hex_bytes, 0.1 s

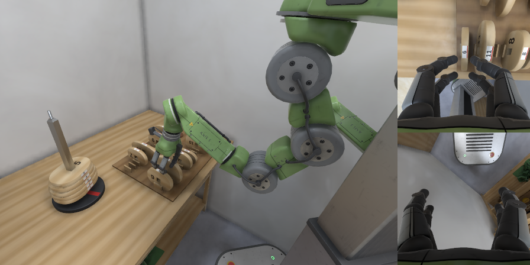R 511 506 640, 0 100 0, -98 0 -19, 126, tips 18 -74 147, 18 74 147, -18 74 147, -18 -74 147. L -92 492 534, -17 98 10, 51 0 86, 22, tips 18 19 146, 18 -19 146, -18 -19 146, -18 18 146. Base. Camera 637, 4 53 85, 100 -8 0

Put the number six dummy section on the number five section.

8008008008008008000008008008008008008008008008008008008007F77FF81D800800800D3C800800800800800800800800800800800800800800800
